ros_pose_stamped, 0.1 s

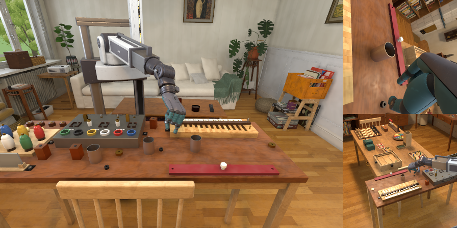R 750 155 85, 14 -33 -93, 92 39 -1, 12, tips 15 26 122, 15 70 123, 6 37 86, -9 31 78, -19 32 70. Base. Camera 1284 -46 426, -84 31 -44, 34 94 2
pose: {position: {x: 0.7498, y: 0.1552, z: 0.0851}, orientation: {x: 0.540, y: 0.821, z: -0.104, w: 0.152}}
gripper: {position: 0.0125}
thumb: {thumb_x: 0.0151, thumb_y: 0.0259, thumb_z: 0.1222}
index: {index_x: 0.0154, index_y: 0.0701, index_z: 0.1231}
middle: {middle_x: 0.0064, middle_y: 0.0368, middle_z: 0.0865}
ring: {ring_x: -0.0085, ring_y: 0.0308, ring_z: 0.0782}
little: {little_x: -0.0186, little_y: 0.0322, little_z: 0.0703}
base: {forward: 0.0000, left: 0.0000, turn_left: 0.000}

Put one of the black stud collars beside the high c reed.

pose: {position: {x: 0.7568, y: 0.1230, z: 0.0609}, orientation: {x: 0.495, y: 0.844, z: -0.107, w: 0.178}}
thumb: {thumb_x: 0.0153, thumb_y: 0.0259, thumb_z: 0.1223}
index: {index_x: 0.0154, index_y: 0.0699, index_z: 0.1236}
middle: {middle_x: 0.0063, middle_y: 0.0360, middle_z: 0.0867}
ring: {ring_x: -0.0087, ring_y: 0.0315, ring_z: 0.0772}
little: {little_x: -0.0178, little_y: 0.0327, little_z: 0.0703}
base: {forward: -0.0002, left: -0.0001, turn_left: 0.000}
